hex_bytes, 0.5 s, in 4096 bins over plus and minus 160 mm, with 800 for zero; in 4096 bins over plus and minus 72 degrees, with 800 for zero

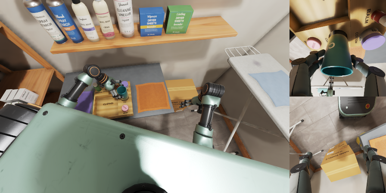R 329 636 240, 0 100 0, -96 0 26, 126, tips 0 -75 146, 12 74 147, -12 74 147. L -162 594 344, 50 86 -5, 11 0 99, 59, tips 0 38 145, 12 -37 147, -12 -37 147. Base. Camera 728, 0 89 46, 100 0 0

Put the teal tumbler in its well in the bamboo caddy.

8008008008008008000008008008008008008008008008008497FB87480681A800A78800800800800800800800800800800800800
